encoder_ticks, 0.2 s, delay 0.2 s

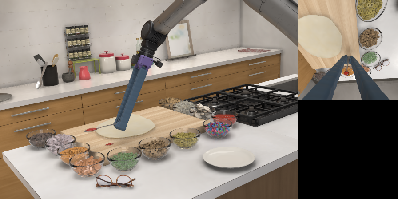R joints -11 46 76 30 50 -81, 897 329 131, 12 42 -90, -96 28 0, 5. Torso joints 228. Camera -401 1040 602, 81 -54 -25, -57 -82 -7
1924,2571,2909,2393,2618,1130,5,228

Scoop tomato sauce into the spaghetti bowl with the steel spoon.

1884,2600,2854,2394,2623,1163,0,228
